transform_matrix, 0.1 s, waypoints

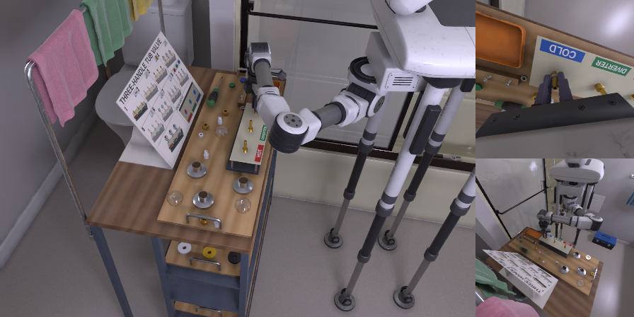R 573 -121 93, 0 0 -100, -31 95 0, 14. Camera 663 1103 1096, -2 -69 -72, -100 1 2
matrix: -0.951 -0.309 0.000 0.573 -0.309 0.951 0.002 -0.121 0.000 0.002 -1.000 0.093; gripper: 0.014

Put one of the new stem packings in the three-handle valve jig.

matrix: -0.949 -0.316 0.000 0.573 -0.316 0.949 -0.003 -0.121 0.001 -0.003 -1.000 0.093; gripper: 0.026
